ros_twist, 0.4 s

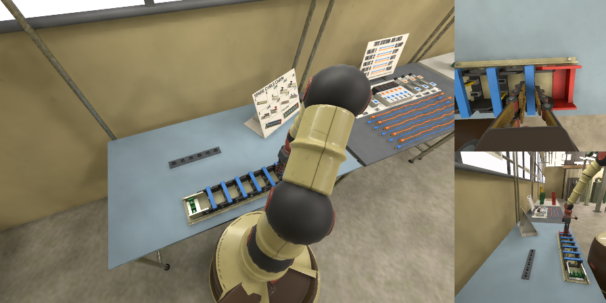R 259 -381 888, -1 0 -100, -25 -97 0, 19. Base. Camera 31 146 1732, 48 -35 -81, -59 -81 0

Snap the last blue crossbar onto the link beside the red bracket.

twist: {linear: {x: 0.001, y: -0.003, z: 0.013}, angular: {x: -0.01, y: 0.01, z: 0.00}}
gripper: {position: 0.033}
cmd_vel: {linear: {x: 0.000, y: 0.000}, angular: {z: 0.000}}
